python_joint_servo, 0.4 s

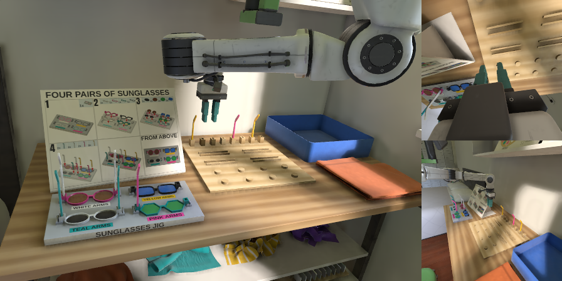R joints -66 82 92 86 -82 -87 -28, 815 177 183, 1 0 -100, 12 -99 0, 25. Torso joints 458. Base. Camera -172 419 508, 90 -23 -37, -21 -97 9
arm.servo_j([-1.147, 1.432, 1.602, 1.507, -1.426, -1.520, -0.489])
arm.gripper.move(0.025)
torso.move(0.458)
base.move(0.000, 0.000, 0.000)

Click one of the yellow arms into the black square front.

arm.servo_j([-0.910, 1.429, 1.553, 1.046, -1.429, -1.484, -0.254])
torso.move(0.460)
